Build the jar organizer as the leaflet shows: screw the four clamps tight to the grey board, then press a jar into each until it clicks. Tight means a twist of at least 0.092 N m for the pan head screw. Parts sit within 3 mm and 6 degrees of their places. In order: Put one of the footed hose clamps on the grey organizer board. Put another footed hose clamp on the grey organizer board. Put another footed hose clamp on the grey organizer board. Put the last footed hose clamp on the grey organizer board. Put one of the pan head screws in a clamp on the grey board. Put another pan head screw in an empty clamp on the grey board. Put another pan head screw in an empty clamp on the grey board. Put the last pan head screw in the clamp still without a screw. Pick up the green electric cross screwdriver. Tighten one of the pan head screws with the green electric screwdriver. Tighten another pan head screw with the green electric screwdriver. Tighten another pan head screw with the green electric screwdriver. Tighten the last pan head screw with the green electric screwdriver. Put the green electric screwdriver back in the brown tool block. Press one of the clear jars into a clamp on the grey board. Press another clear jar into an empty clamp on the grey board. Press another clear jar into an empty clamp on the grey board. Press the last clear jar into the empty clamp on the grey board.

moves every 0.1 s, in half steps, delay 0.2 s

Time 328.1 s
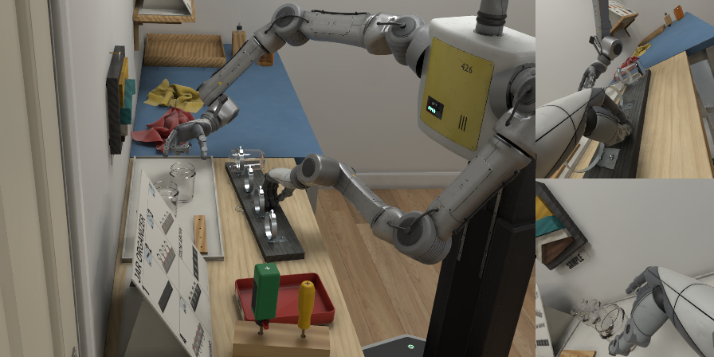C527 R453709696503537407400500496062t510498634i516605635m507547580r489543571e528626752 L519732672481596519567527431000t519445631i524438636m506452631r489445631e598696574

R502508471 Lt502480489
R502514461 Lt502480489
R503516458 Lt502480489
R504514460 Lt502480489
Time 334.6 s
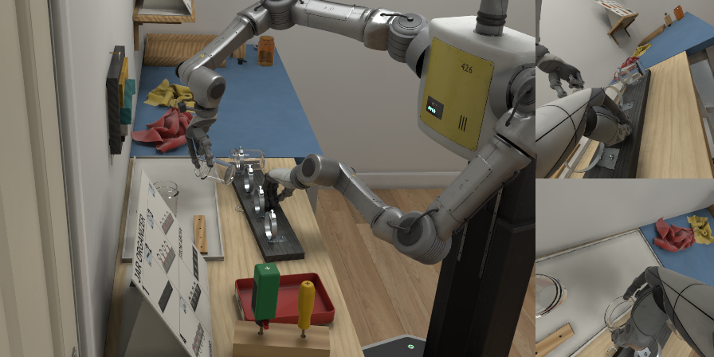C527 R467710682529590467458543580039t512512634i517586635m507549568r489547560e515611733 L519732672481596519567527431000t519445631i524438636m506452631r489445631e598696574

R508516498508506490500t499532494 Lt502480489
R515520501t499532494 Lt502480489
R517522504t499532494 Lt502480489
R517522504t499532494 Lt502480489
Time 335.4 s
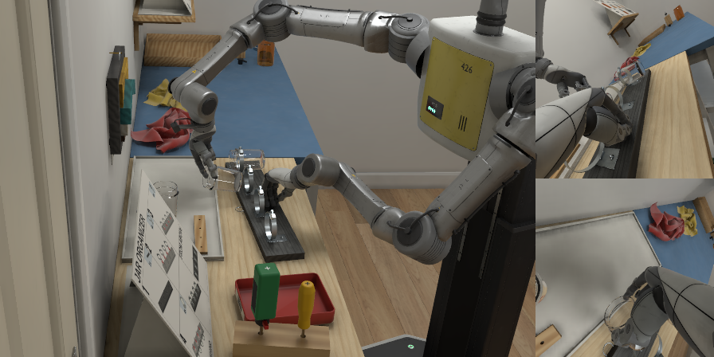C527 R471718683536589472467541585039t512512634i517586635m507549568r489547560e512616729 L519732672481596519567527431000t519445631i524438636m506452631r489445631e598696574

Rt499532494 Lt502480489
R507496503t499532494e497496497 Lt502480489
R511496506500502498500t499532494 Lt502480489
R514496507500504498500t499532494 Lt502480489
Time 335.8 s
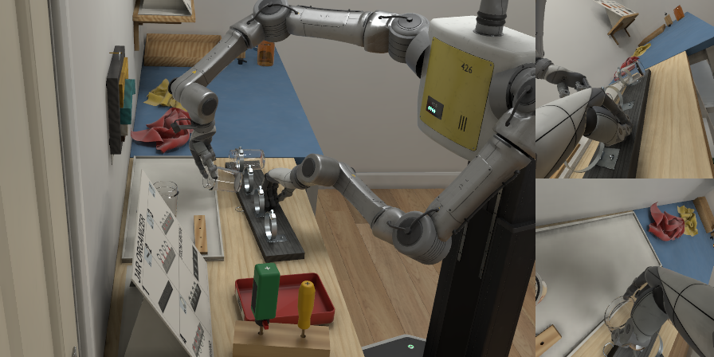C527 R472718683536589472467541585039t512512634i517586635m507549568r489547560e513616729 L519732672481596519567527431000t519445631i524438636m506452631r489445631e598696574

R514498507500506498500t499532494 Lt502480489
R515498505500504498500t499532494 Lt502480489
R517498502t499532494 Lt502480489
R515496503t499532494 Lt502480489
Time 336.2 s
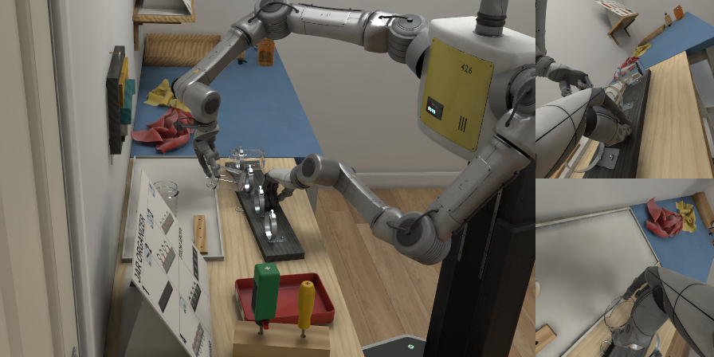C527 R474718684536588470471541586039t512512634i517586635m507549568r489547560e513615731 L519732672481596519567527431000t519445631i524438636m506452631r489445631e598696574

R513494503t499532494 Lt502480489
R513492501502500498500t499532494 Lt502480489
R511492502501500496500t499532494 Lt502480489
R509500502502500489500t499532494 Lt502480489
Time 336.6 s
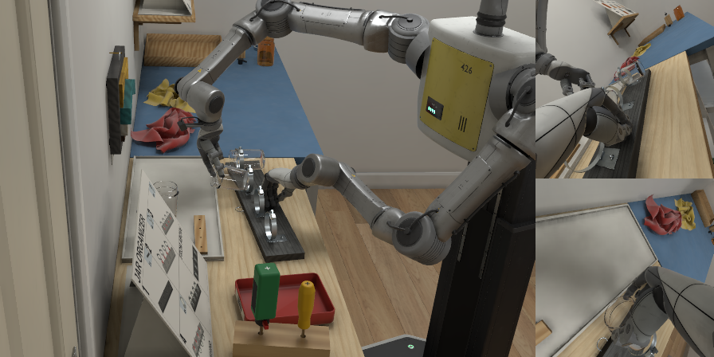C527 R477717685537588470471541586039t512512634i517586635m507549568r489547560e514614732 L519732672481596519567527431000t519445631i524438636m506452631r489445631e598696574

R511508502504500483500t499532494 Lt502480489
R514518499506500478500t499532494 Lt502480489
R517522502505500476500t499532494 Lt502480489
R524522505505498476500t499532494 Lt502480489
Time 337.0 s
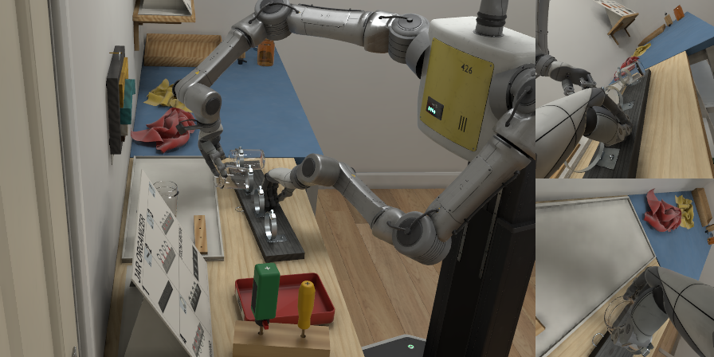C527 R479719685546584472476542587039t512512634i517586635m507549568r489547560e513617729 L519732672481596519567527431000t519445631i524438636m506452631r489445631e598696574

R528518506506498478500t499532494 Lt502480489
R519510504503500487500t499532494 Lt502480490
R509502502t499532494 Lt502480489
Rt499532494 Lt502480489
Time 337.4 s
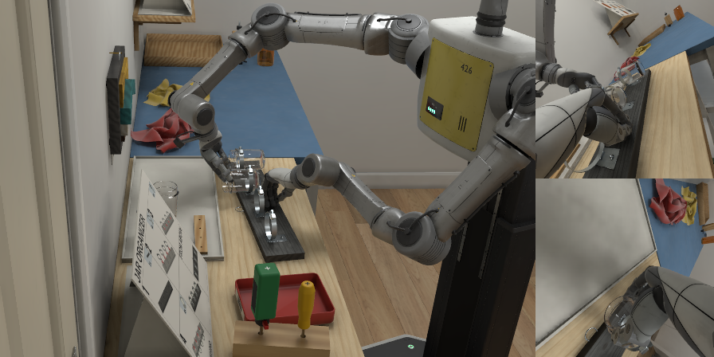C527 R484723687558578475481542589039t512512634i517586635m507549568r489547560e512622726 L519732672481596519567527431000t519445631i524438636m506452631r489445631e598696574

Rt499532494 Lt502480489
R504498499t499532494 Lt502480489
R515498503502500498500t499532494 Lt502480489
R530498508503500495500t499532494 Lt502480489
R539498508501500496500t499532494 Lt502480489
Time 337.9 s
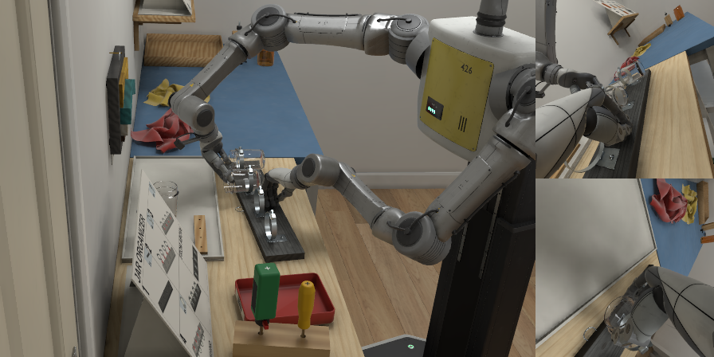C527 R485723687558578475481542589039t512512634i517586635m507549568r489547560e512622726 L519732672481596519567527431000t519445631i524438636m506452631r489445631e598696574

R537498508t499532494 Lt502480489
R530498508t499532494 Lt502480489
R524498505t499532494 Lt502480489
R517498502t499532494 Lt502480489
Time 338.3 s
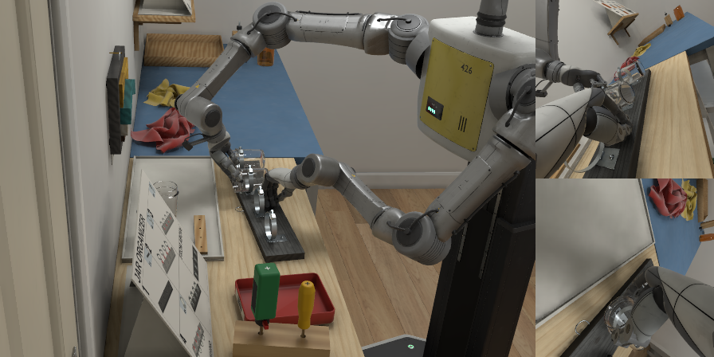C527 R493723689560577476482542589039t512512634i517586635m507549568r489547560e513621730 L519732672481596519567527431000t519445631i524438636m506452631r489445631e598696574

R513498501t499532494 Lt502480489
R513498501t500532494 Lt502480489
R515500503t500532494 Lt502480489
R515500503t499532494 Lt502480490
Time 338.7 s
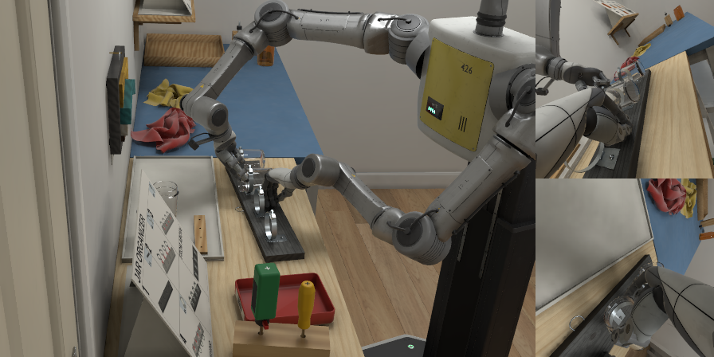C527 R494723689559577475482542589039t512512634i517586635m507549568r489547560e514620732 L519732672481596519567527431000t519445631i524438636m506452631r489445631e598696574

Rt499532494 Lt502480490
Rt499532494 Lt502480490
Rt499531494 Lt502480489
Rt499531494 Lt502480489
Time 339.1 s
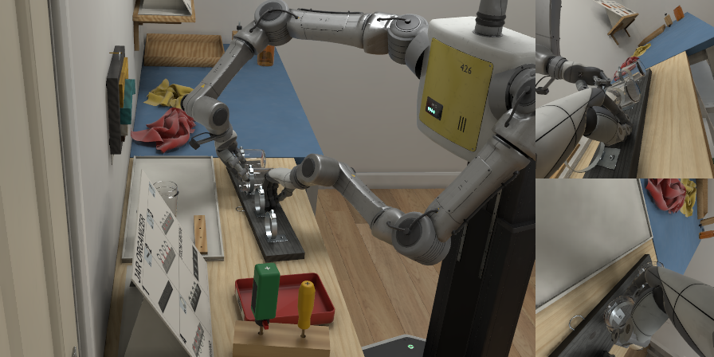C527 R495723690559576475483542589039t512512634i517586635m507549568r489547560e514620732 L519732672482596519567527431000t520445632i524438636m506453631r489445631e598696574

Rt499531494 Lt502480489
Rt499531494 Lt502480489
R508500500t499531494 Lt502480489
R504500499t499531494 Lt502480489
R500500498t500531494 Lt502480489
R498500498t500532494 Lt502480489
R498500498t500532494 Lt502480489
Rt500532494 Lt502480489
